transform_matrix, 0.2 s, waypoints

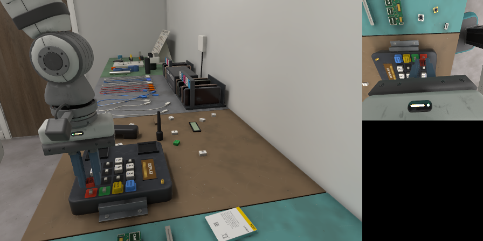R 365 -116 67, 1 0 -100, -98 18 -1, 15. Base. Camera 369 -506 339, 39 83 -40, 90 -43 0
matrix: -0.177 -0.984 0.009 0.365 -0.984 0.177 -0.001 -0.116 0.000 -0.009 -1.000 0.067; gripper: 0.015
base: 0.000 0.000 0.000

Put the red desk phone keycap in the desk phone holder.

matrix: -0.229 -0.973 0.009 0.362 -0.973 0.229 -0.003 -0.116 0.001 -0.010 -1.000 0.065; gripper: 0.011
